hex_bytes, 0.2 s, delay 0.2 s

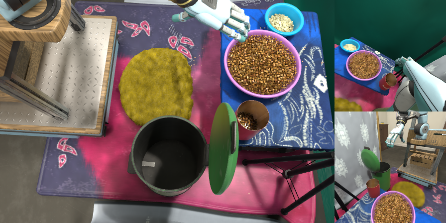R 99 577 423, 2 100 9, 99 0 -15, 96, tips 15 -37 106, 21 130 107, 4 131 108, -13 131 105, -30 124 85. Camera 1235, -1 94 33, 100 1 0

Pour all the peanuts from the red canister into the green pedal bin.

8148C793477D8E7994000800800800800800800800800800800800800800800800
